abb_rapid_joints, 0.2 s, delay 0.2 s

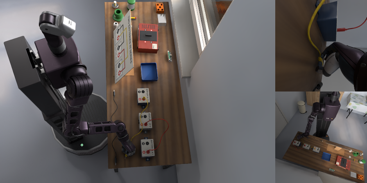R joints -27 11 18 99 141 68 -140, 177 -459 2, -47 -46 -76, 65 -76 6, 3, tips 14 26 90, 16 46 91, 5 36 61, -8 34 54, -18 33 48. Torso joints 726. Base. Camera 57 -622 1503, 22 31 -92, 90 -43 7
MoveAbsJ [-27.4,11.5,18.3,99.2,140.8,68.2,-140.2], vmax, fine, tool0;
g_MoveTo 2.8;
Set_thumb [13.8,25.6,90.0];
Set_index [15.9,45.6,91.1];
Set_middle [5.4,36.4,60.7];
Set_ring [-8.4,33.5,54.0];
Set_little [-17.8,33.4,48.5];
Set_torso [726.1];
Set_base [0.0,0.0,0.0];

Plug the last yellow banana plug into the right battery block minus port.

MoveAbsJ [-29.2,11.9,19.1,105.4,143.0,71.7,-143.7], vmax, fine, tool0;
g_MoveTo 0.0;
Set_thumb [18.0,50.5,74.6];
Set_index [21.8,23.0,71.7];
Set_middle [5.4,36.4,56.2];
Set_ring [-8.4,33.4,50.5];
Set_little [-16.9,33.4,45.4];
